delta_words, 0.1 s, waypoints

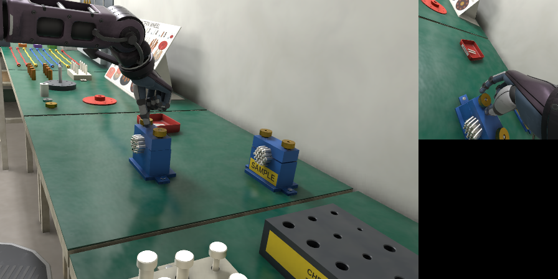R -106 214 718, 0 100 0, 50 0 87, 7, tips -2 25 104, 27 52 105, 5 37 58, -8 34 52, -18 33 48. Base. Camera 312, 4 32 95, 99 -11 0

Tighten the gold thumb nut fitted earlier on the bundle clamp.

R right 0 close 7t513516498i491483494m500500499r500500499l500500500 B500500500
